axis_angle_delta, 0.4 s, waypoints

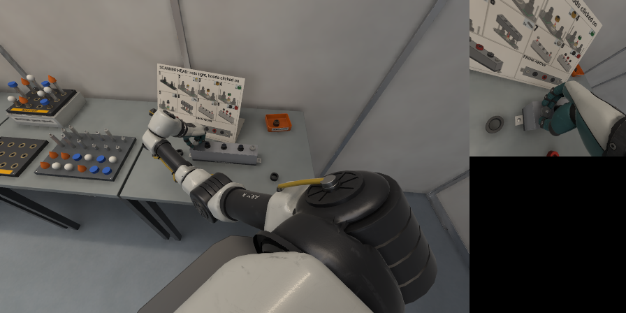R 571 -286 913, 0 0 -100, 12 -99 0, 24, tips 15 27 125, 24 65 125, 7 66 125, -10 42 56, -22 42 51. Base. Head -41 53. Camera 50 -52 1539, 45 -40 -80, -66 -75 0

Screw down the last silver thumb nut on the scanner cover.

position: -0.1 0.0 -0.1; rotation: 0.00 0.01 1.00 45.9; gripper: 2.8; thumb: -0.1 -0.2 0.0; index: 0.0 0.2 0.0; middle: 0.0 0.2 0.1; ring: 0.0 -0.1 0.4; little: 0.1 -0.3 0.4
base: 0.0 0.0 0.0
